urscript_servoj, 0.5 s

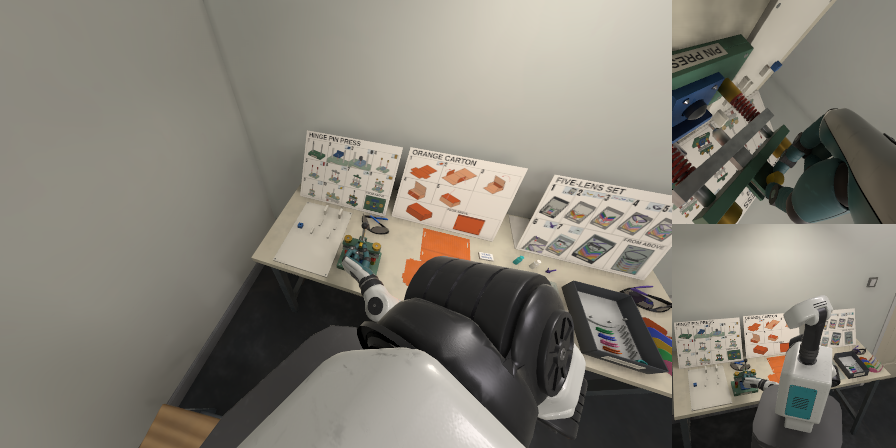R joints -39 24 101 -101 -32 30, 300 -385 136, 54 -84 0, 81 52 -26, 2, tips 16 35 124, 17 58 126, 7 45 63, -10 43 56, -22 41 51. Torso joints 454. Base. Head -41 51. Camera 45 -55 763, 47 -42 -78, -66 -75 0
servoj([-0.6863, 0.4261, 1.7653, -1.7704, -0.5601, 0.5174])
rq_move(251)
set_thumb([0.016, 0.035, 0.124])
set_index([0.017, 0.058, 0.126])
set_middle([0.007, 0.045, 0.063])
set_ring([-0.010, 0.043, 0.056])
set_little([-0.022, 0.041, 0.051])
set_torso([0.454])
set_base([0.000, 0.000, 0.0000])
set_head([-0.7227, 0.8882])

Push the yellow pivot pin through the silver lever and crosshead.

servoj([-0.6859, 0.4274, 1.7647, -1.7698, -0.5595, 0.5179])
rq_move(238)
set_thumb([0.016, 0.031, 0.124])
set_index([0.017, 0.062, 0.126])
set_middle([0.006, 0.045, 0.063])
set_ring([-0.010, 0.044, 0.055])
set_little([-0.021, 0.041, 0.051])
